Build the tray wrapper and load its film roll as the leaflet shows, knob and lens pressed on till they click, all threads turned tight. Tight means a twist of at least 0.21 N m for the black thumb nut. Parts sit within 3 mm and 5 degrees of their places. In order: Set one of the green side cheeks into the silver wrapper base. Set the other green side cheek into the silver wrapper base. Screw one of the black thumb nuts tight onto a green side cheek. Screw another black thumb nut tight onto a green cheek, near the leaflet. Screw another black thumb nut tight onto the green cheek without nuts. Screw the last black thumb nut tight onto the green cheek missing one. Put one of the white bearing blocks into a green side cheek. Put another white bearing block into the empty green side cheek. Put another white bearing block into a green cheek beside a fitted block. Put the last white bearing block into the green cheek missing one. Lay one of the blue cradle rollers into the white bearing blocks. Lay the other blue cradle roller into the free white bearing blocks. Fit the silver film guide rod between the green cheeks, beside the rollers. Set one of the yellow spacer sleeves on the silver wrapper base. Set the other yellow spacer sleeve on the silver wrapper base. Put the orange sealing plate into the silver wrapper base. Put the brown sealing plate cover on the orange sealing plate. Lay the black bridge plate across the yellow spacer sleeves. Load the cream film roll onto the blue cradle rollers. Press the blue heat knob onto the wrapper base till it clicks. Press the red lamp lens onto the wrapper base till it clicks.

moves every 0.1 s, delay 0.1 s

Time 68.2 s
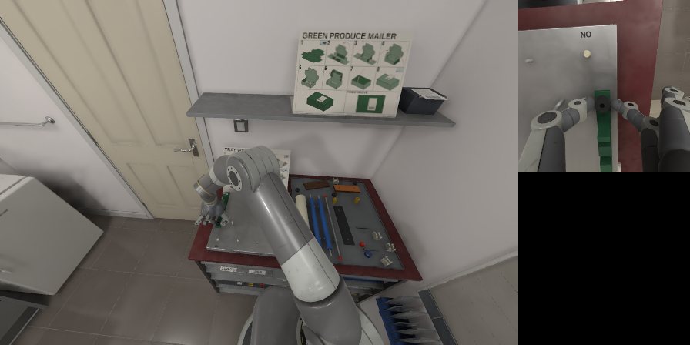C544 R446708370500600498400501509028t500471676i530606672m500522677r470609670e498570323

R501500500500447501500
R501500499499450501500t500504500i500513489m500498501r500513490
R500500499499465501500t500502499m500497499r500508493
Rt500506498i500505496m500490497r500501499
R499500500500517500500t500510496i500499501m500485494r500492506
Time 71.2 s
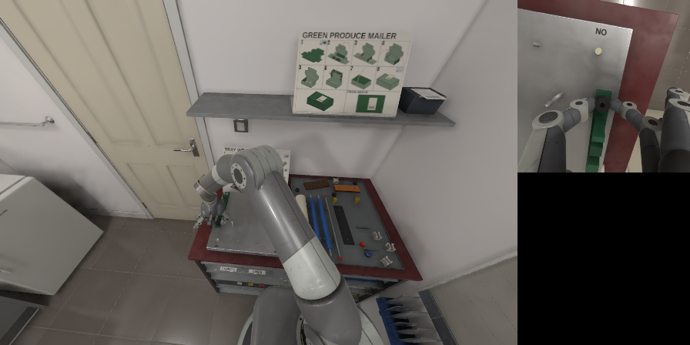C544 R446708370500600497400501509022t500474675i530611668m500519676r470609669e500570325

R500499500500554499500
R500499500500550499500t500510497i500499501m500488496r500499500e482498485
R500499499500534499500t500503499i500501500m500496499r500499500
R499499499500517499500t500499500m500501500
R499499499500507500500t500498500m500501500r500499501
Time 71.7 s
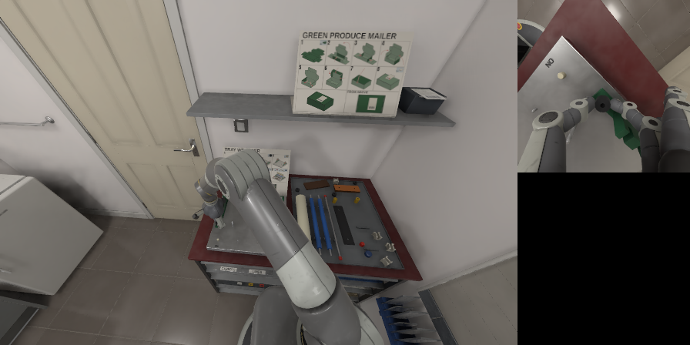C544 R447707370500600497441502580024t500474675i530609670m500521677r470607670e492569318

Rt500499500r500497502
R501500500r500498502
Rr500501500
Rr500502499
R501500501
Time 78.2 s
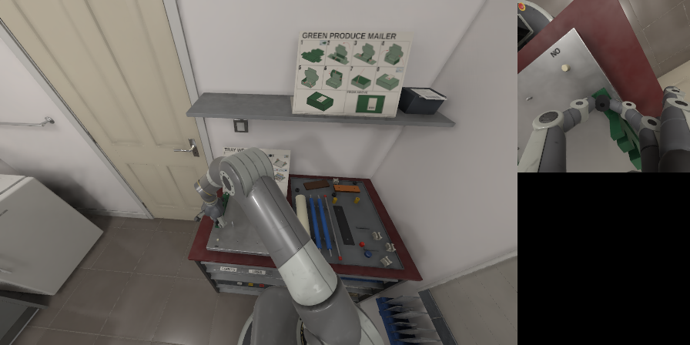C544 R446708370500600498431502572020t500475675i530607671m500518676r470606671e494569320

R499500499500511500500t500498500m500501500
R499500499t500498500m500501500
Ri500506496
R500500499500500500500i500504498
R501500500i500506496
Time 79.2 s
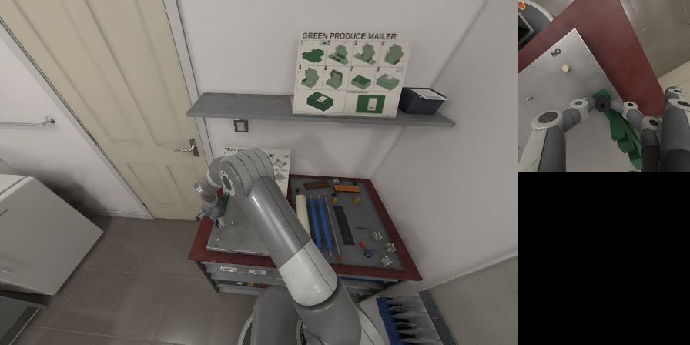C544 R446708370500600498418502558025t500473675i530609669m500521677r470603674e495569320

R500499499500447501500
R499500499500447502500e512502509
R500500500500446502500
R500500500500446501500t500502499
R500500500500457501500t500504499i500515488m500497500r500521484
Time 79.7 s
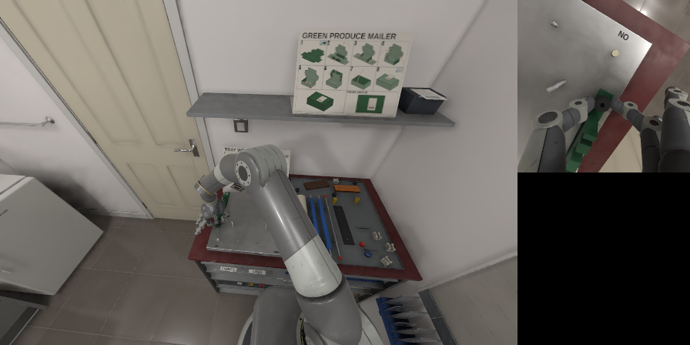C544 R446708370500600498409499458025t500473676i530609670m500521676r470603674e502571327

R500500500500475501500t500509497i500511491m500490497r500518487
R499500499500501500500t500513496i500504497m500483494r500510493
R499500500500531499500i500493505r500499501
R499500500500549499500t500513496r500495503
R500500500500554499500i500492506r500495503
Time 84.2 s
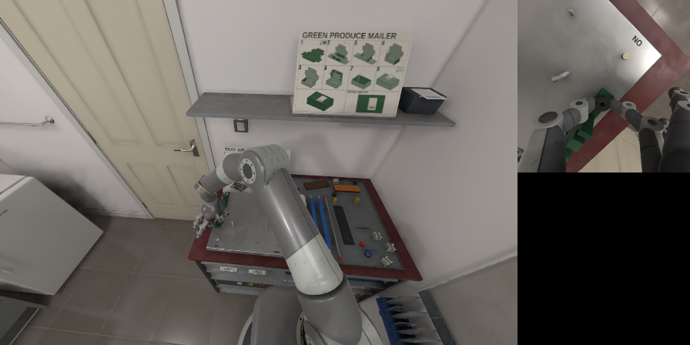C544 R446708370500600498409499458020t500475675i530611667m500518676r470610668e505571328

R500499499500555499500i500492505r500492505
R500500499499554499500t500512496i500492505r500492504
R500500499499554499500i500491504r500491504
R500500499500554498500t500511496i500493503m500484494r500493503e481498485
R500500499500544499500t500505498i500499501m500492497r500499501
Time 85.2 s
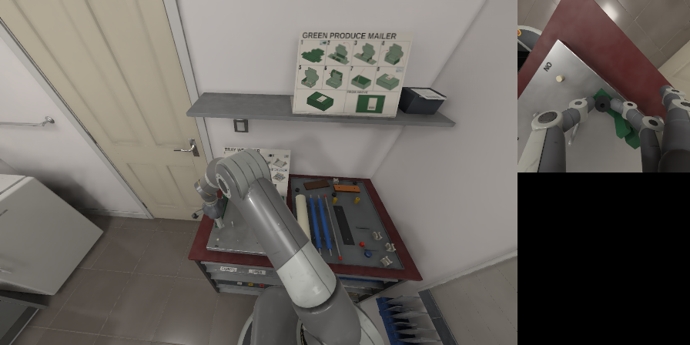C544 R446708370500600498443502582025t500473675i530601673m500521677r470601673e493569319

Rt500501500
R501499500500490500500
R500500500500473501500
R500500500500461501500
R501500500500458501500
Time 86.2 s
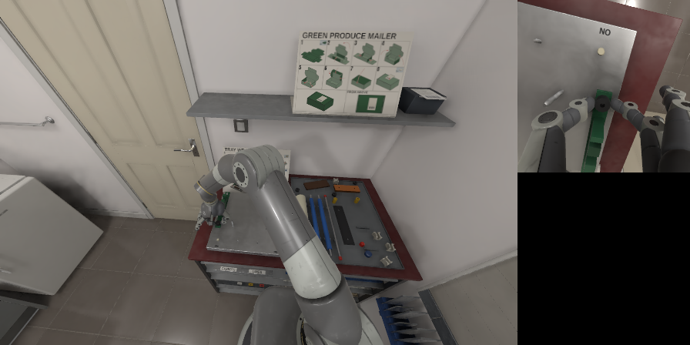C544 R446708370500600498401500486026t500473676i530602673m500522677r470601673e501570326

R499499500500478501500t500507498i500518488m500491497r500518488
R499500500500500500500t500512496i500505497m500484494r500506497
R499500500500525499500t500513496i500492506m500483494r500492505
R499500500500539499500t500511496i500492506m500486495r500492506
R500499500500543499500t500512496i500492505m500485495r500492505
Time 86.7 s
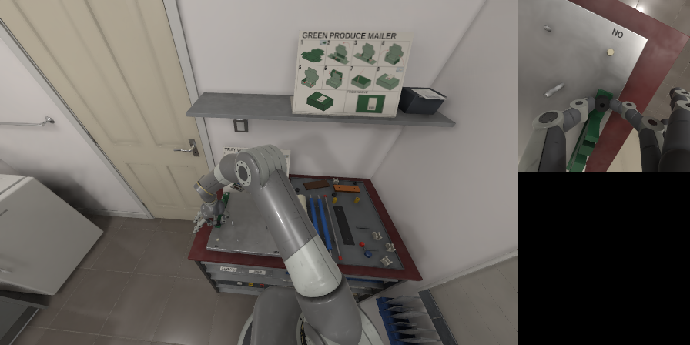C544 R446708370500600498401500484021t500474675i530612667m500518676r470612667e502571327

R500499500500543499500i500492505r500492505
R500500500500543499500t500513496i500492505m500484494r500492505
R500500500500542499500i500493504r500492505
R500499500500542499500r500493503
R500499500500535499500t500507498i500499500m500492497r500499500
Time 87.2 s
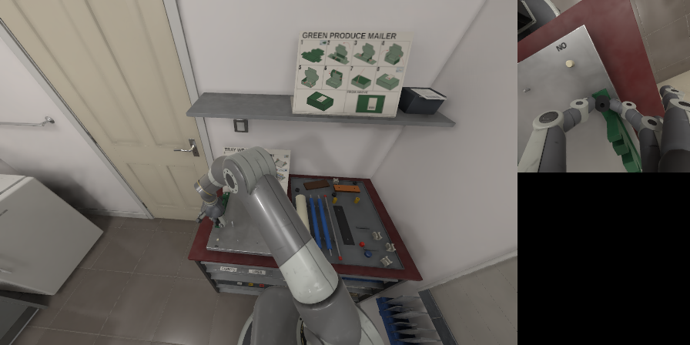C544 R446708370500600498422502562021t500474675i530601674m500519676r470601674e496570322

R500500499500522499500t500499500i500503498m500499500r500504498
R500499499500510500500t500498500i500504498m500501500
R500500499500503500500m500501500
Rr500501499
R500500500
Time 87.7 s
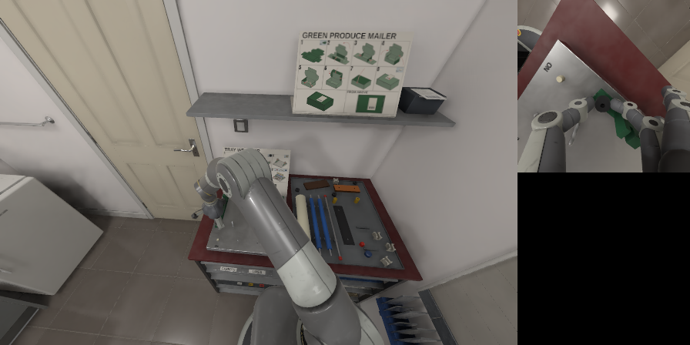C544 R446708370500600498444502583025t500472676i530604672m500521677r470604672e493569319

hold
R501500500500488501500e501500501
R501500500500466501500
R501500500500451501500
R501500500500448501500t500501500
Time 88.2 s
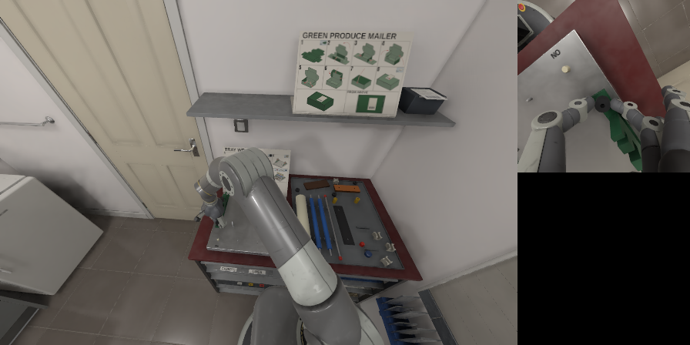C544 R446708370500600498419501558026t500472676i530604672m500521677r470604672e494569320

R500500499500448501500
R500500499500447501500
R500500499500457501500t500501500
R500499500500475501500
R499499500500489500500t500502500
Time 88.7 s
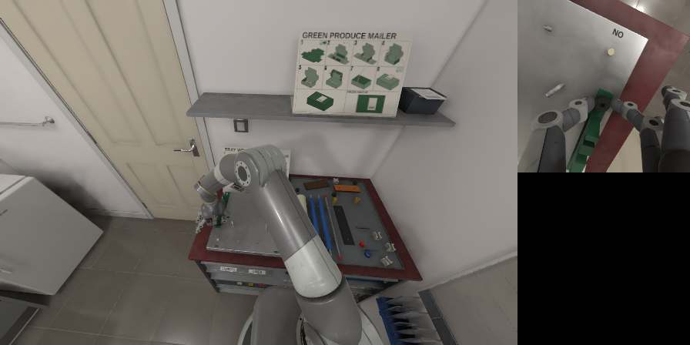C544 R446708370500600498404499472025t500472676i530604672m500521677r470604672e502571327

Rt500502499
R500500500
Rt500501500i500520485m500498501r500521485
Rm500502501
Rt500509498i500513490m500489497r500513491
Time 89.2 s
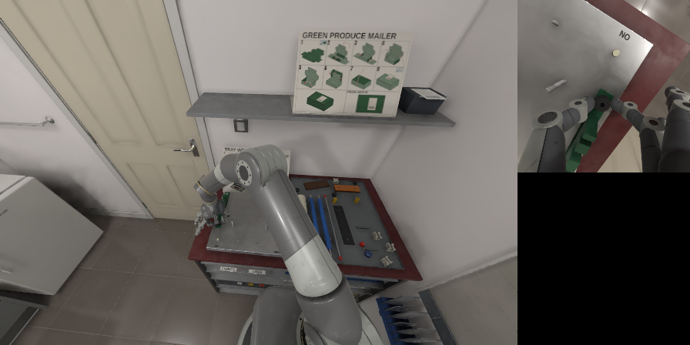C544 R446708370500600498406500467026t500472676i530614666m500521678r470615665e503571327

Rt500518494i500497502m500476490r500496503
R500500500500502500500t500524490i500492506m500468484
R500500500500516500500i500492506r500492506
R499499500500531500500t500524490i500492505m500468484r500492506
R499499500500537499500t500523491i500492505r500492505
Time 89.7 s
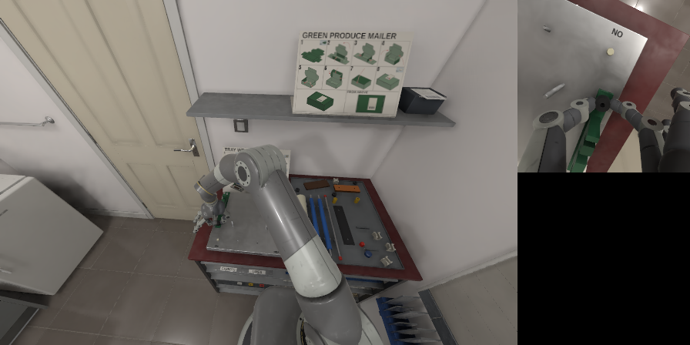C544 R446708370500600498401500484020t500475675i530614665m500519677r470615665e502571327

R499499500500537499500i500492505r500492505
R500499500500538499500i500492505r500492505
R500499500500536499500i500492504r500492505
R500499500500526499500i500492504r500492504
R500499500500514500500i500493504
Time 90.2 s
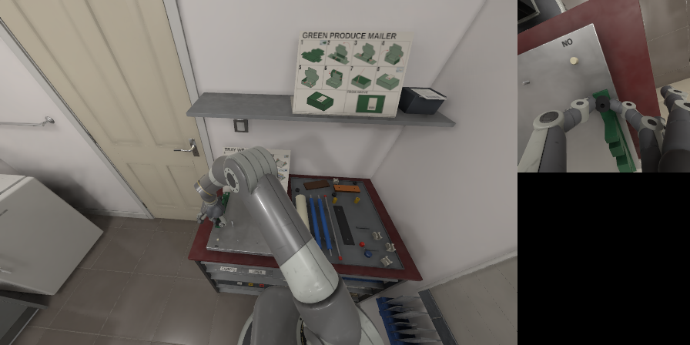C544 R446708370500600498414501551020t500476675i530601672m500519677r470602673e497570322

R500499500500506500500
Ri500496502r500496502
hold
R500499500500501500500
hold
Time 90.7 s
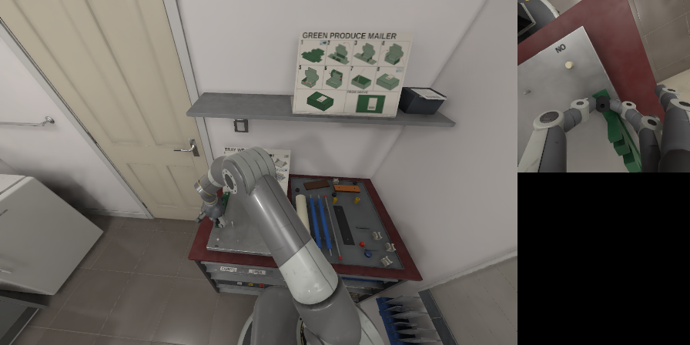C544 R446708370500600498418501557019t500476675i530594676m500518677r470595676e496570321

Rt500517494m500475489
Rt500506498m500491497
Rt500499500m500501500r500501500
Rt500498500m500502500
Rt500498500m500502500
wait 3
R500500500500484500500
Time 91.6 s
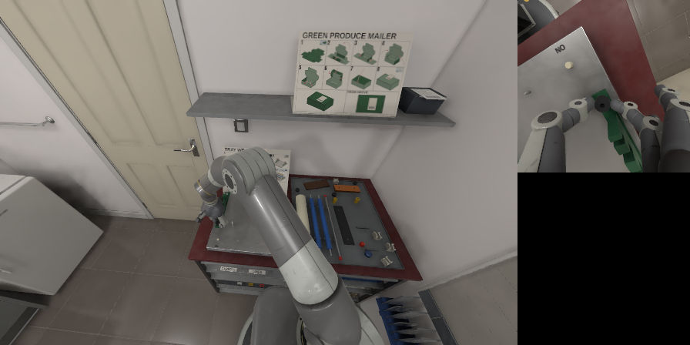C544 R446708370500600498419501558026t500472675i530594676m500521677r470596676e496569321

R500500500500467501500
R501500500500462501500
R501500500500462501500
R500500499500463501500t500501499
R500500499500465501500
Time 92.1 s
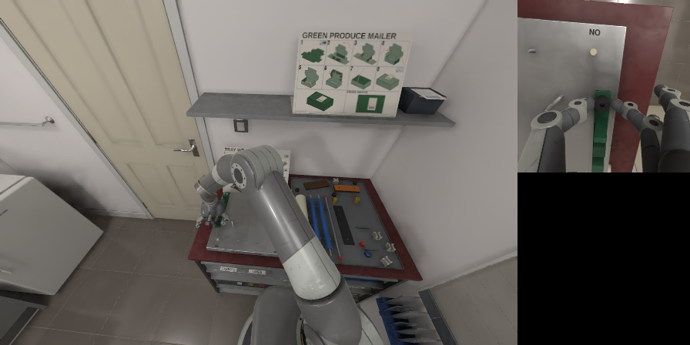C544 R446708370500600498400500500026t500472675i530594676m500522677r470596676e500570325

R500500500500475500500
R500500500500486500500t500501500
R500500500500494500500
hold
hold
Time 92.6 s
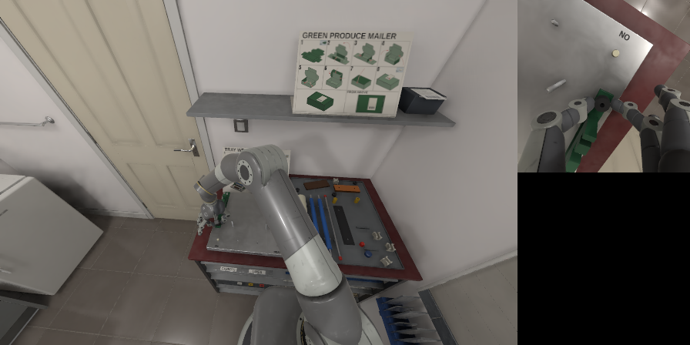C544 R446708370500600498406500467026t500472675i530594676m500522677r470596676e503571328

R500500500500500500500t500498501i500530481m500498501r500529480
Rm500497501
hold
R500500500t500504499m500495498r500507494
Rt500513496i500497503m500482492r500497503
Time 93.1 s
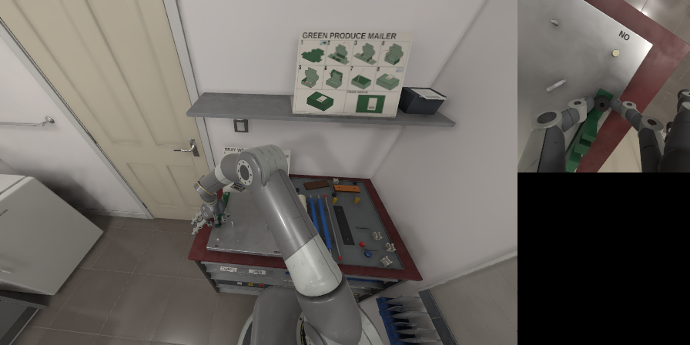C544 R446708370500600498406500467026t500471676i530623658m500520678r470623658e503571328

Rt500517494i500492506m500476489r500493506
R500500500500503500500r500492506
R500499500500516500500t500517494i500492506m500475489r500492506
R500499500500530500500t500519493i500492505m500472486r500492506
R500499500500537499500t500521492i500492505m500469485r500492505
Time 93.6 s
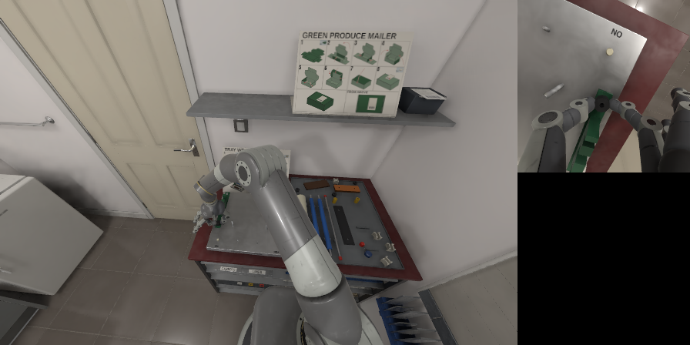C544 R446708370500600497401500483020t500474675i530614665m500518677r470614665e502571327

R500499500500538499500i500492505r500492505
R501499501500538499500t500522491i500492505m500468484r500492505
R501499501500536499500i500492505r500492505
R501499500500526499500i500491504r500492504
R500499500500516499500
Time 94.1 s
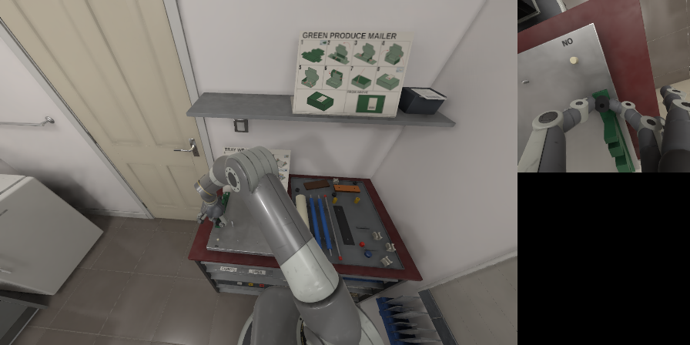C544 R446708370500600497413501550020t500474675i530601673m500517677r470602673e497570323

R500499499500508500500i500495502r500495502
hold
hold
Rt500517494m500475489
Rt500506498m500491497
Rt500499500i500501500m500501500r500501500
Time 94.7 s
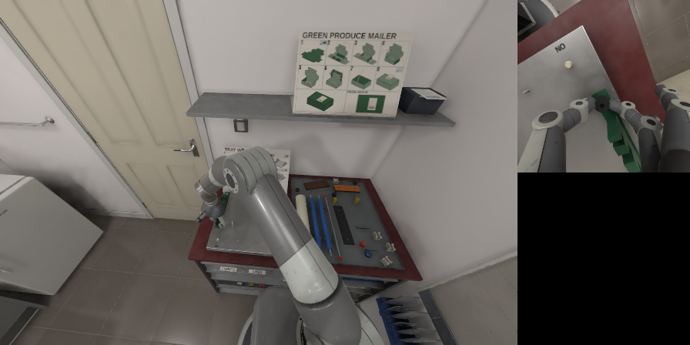C544 R446708370500600497418501557020t500474675i530595676m500518677r470596676e496570322

Rt500498500m500502500
Rt500497500m500502500
R501500501t500498500
Ri500501499m500502500r500501499
Rt500501500m500501500
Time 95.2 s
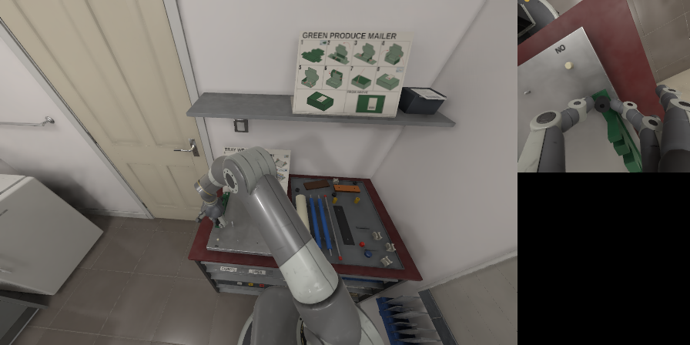C544 R446708370500600497418501558027t500471675i530596676m500521677r470597675e496570322

Rt500503500
Rt500502500i500514493m500503500r500514492
Rt500501500i500516491m500504500r500516491
R500500500500497500500i500515491m500503500r500514492
R500500500500482500500i500508494r500508495
R500500499500466501500
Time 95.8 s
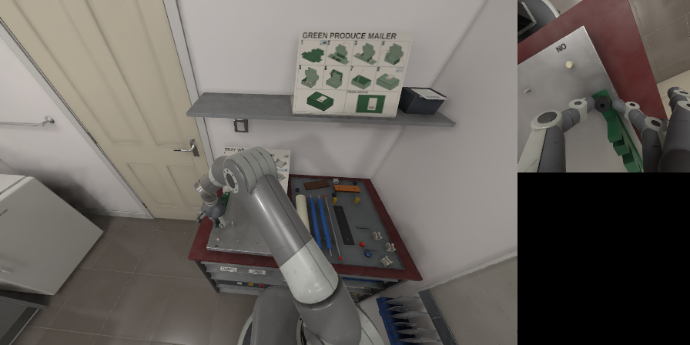C544 R446708370500600497415501553029t500472675i530613666m500525677r470614666e496570322

R500500499500459501500
R500500500500460501500
R500500500500472501500i500501500
R500499500500485500500
R500499500500494500500
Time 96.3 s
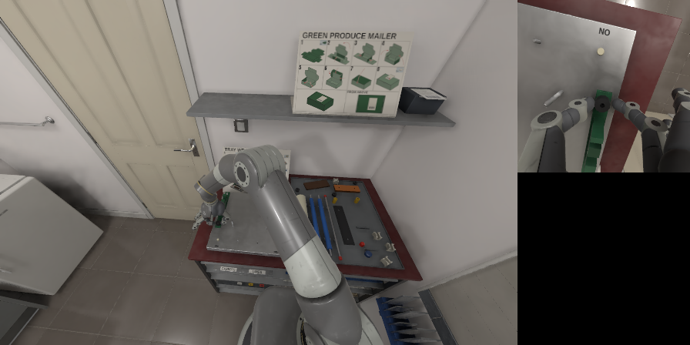C544 R446708370500600497400500492030t500472675i530616664m500525677r470616664e502571326

Rt500501500
hold
Rt500499501i500509493m500497501r500509492
Rm500496501
Rt500499500m500496500r500507494
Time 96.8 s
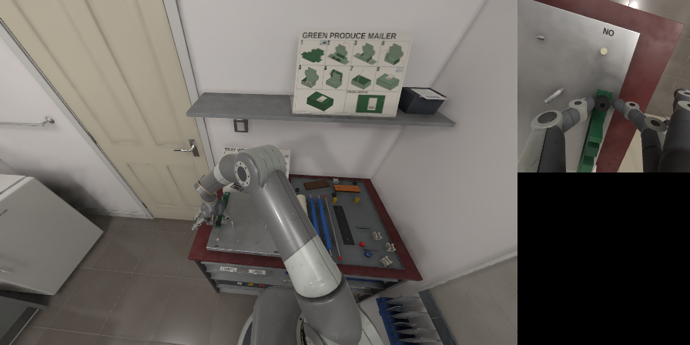C544 R446708370500600497401500489029t500472676i530621660m500524678r470620661e502571327

Rm500494500
Rt500504499i500501499m500495498r500500501
Rt500512497i500498502m500485494r500495505
Rt500520493i500494505m500474487r500493506
Rt500521492i500491507m500472486r500491507
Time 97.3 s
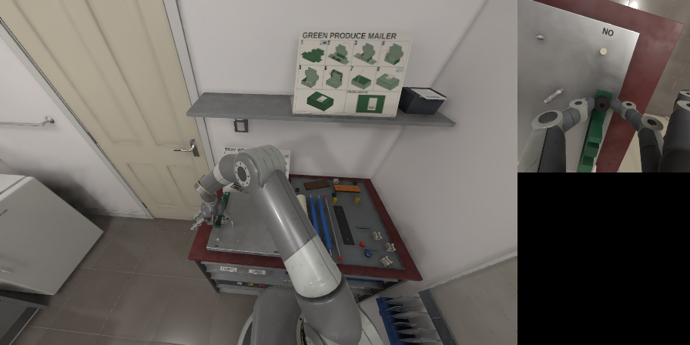C544 R446708370500600497401500489022t500473676i530622660m500519677r470622659e502571327

R500499500500502500500t500521492i500491507m500470486r500492506
R500499500500512500500t500522491i500494504m500468484r500492506
R500499500500523500500i500498502r500492505
R500499500501527499500r500492505
R500499501500528499500i500501499r500492505e488497490
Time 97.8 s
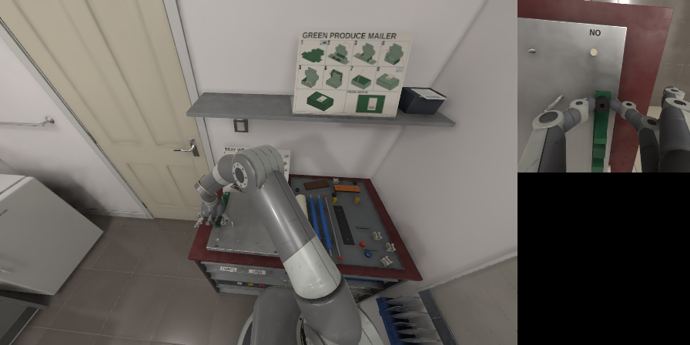C544 R446708370500600497401500512020t500475675i530608670m500518677r470609669e501570326

R501499502500529499500i500499500r500492505
R502499503500528499500i500497502r500493504
R501499501500521499500i500495503
R501499500500513500500
R500499499500507500500
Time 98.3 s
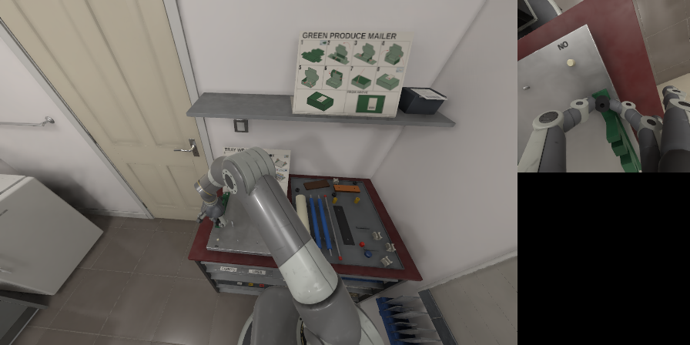C544 R446708370500600497416502555020t500475675i530605672m500518677r470599675e496570322

Ri500498501m500469485r500498501
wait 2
Ri500498501
Rt500516494m500476489
Rt500506498i500499500m500491497
Rt500499500i500501499m500501500
Rt500498500i500502499m500502500
Rt500497500m500502500
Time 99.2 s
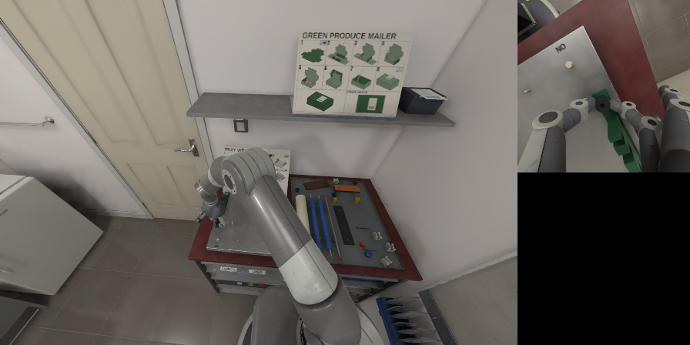C544 R446708370500600497418501557022t500474675i530601674m500519677r470598675e495570321

Rt500498500
hold
Rt500501500
Rt500502500
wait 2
R500490500m500501500
R501479501
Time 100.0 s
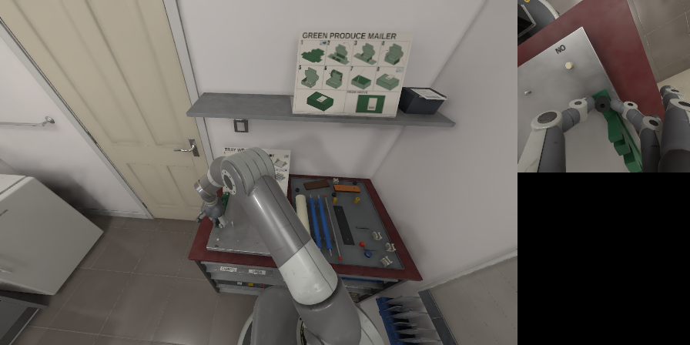C544 R446708370500600497419502558026t500472675i530603673m500522677r470598675e495570321

R504468502501501500500
R509463503500503500500t500499500i500510494m500504500r500512493
R519461508500505500500i500514490r500516490
R529464514500506500500t500498500i500513491r500516490
R539472518499506499500i500512491m500502501r500515489
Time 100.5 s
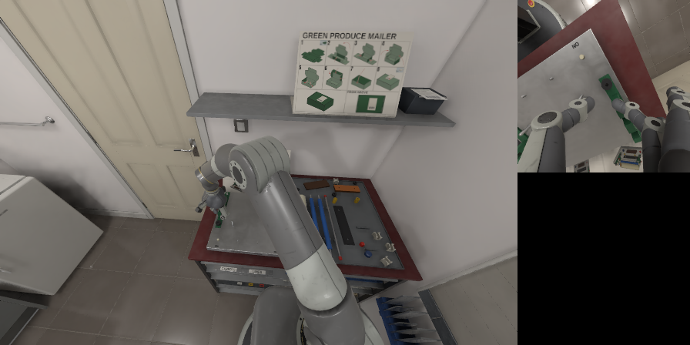C544 R452689373499600499422500563030t500472675i530612667m500525677r470609669e502559316

R545481518499506499500i500509493r500512491
R548488517500506500500i500506495r500508493
R549492515500506500500i500503497r500504496
R550495514500506500500r500502498
R551498513500506499500
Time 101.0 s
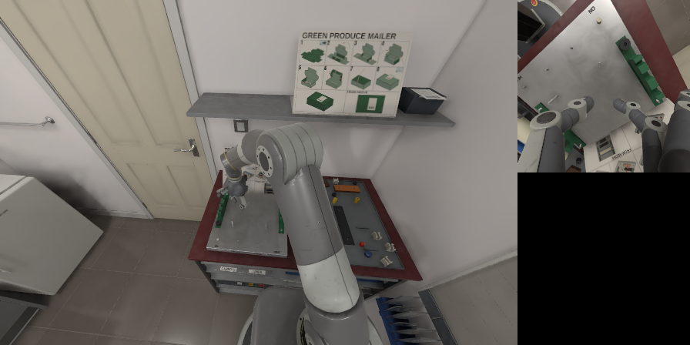C544 R478680382499600498430501571033t500471675i530623659m500527678r470623658e515551315

R551500511500507499500i500504497
R551500509500507500500
R552500507500507500500i500503497
R552500507500507499500i500501499
R552500506500507499500
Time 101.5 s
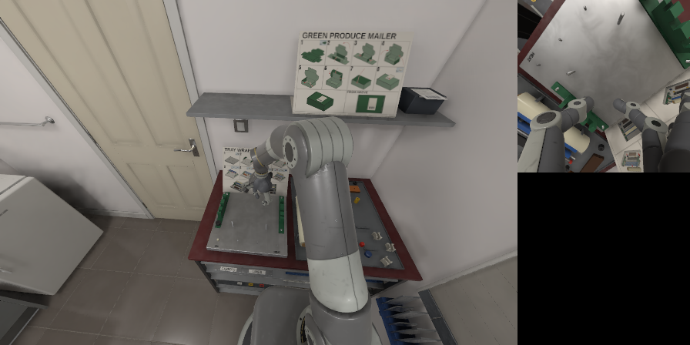C544 R507680388499600499440501580033t500471675i530625657m500527678r470625657e527548316

R552500505500507500500
R553500505500507500500
R552500506500507500500
R551500507500507499500
R552500508500507499500
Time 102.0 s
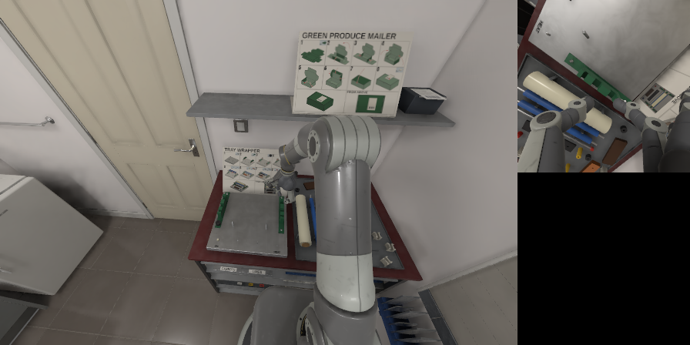C544 R536680391499600499451501587033t500471675i530625657m500527678r470625657e539547317

R551500510500507500500
R550501514501507500500
R549504519501506499500
R545507523500506499500
R539512530500507500500
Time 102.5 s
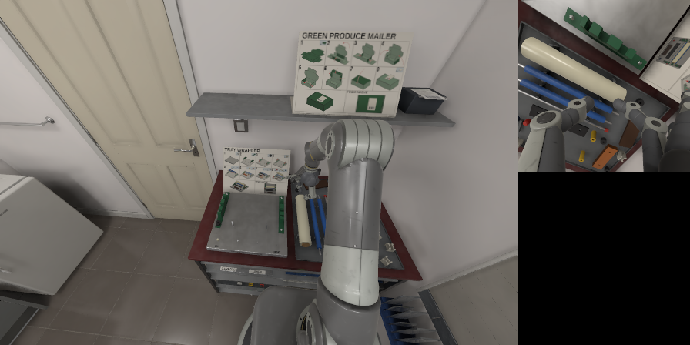C544 R564681400500600499463500593033t500471675i530625657m500527678r470625657e550551322

R531517535501506500500
R520523539501506499500
R508528541501506499500
R495531541501506500500
R486530539501505500500
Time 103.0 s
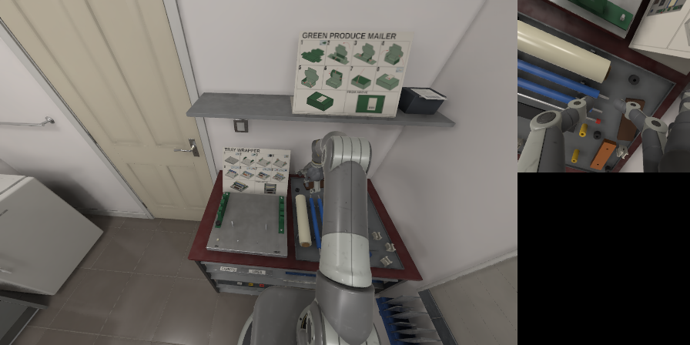C544 R575693420500600499475501597033t500471675i530625657m500527678r470625657e556570337

R480526534501504499500
R479521528502504499500
R483517520502503500500
R488512513
R494506507501501500500
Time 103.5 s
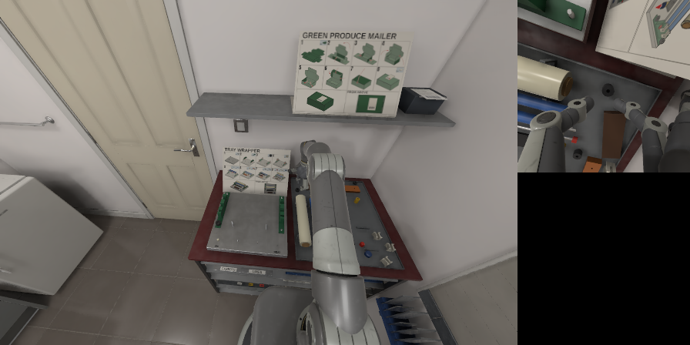C544 R567706435500600499482501598033t500471675i530625657m500527678r470625657e552592348

hold
R499500500
hold
hold
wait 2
R499500499
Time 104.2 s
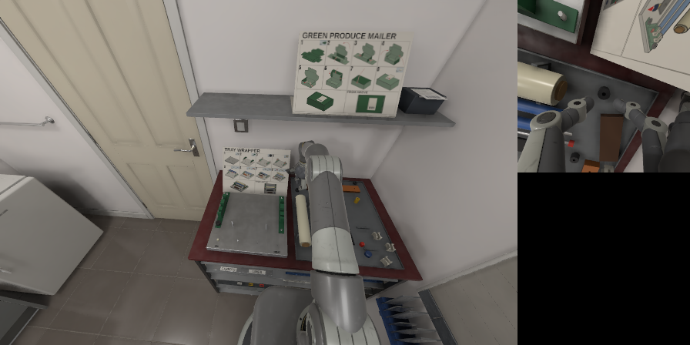C544 R565707436500600500482500598033t500471675i530625657m500527678r470625657e552594349

hold
hold
hold
R500489500t500497501m500503500
R502479499
R508472492500499503500
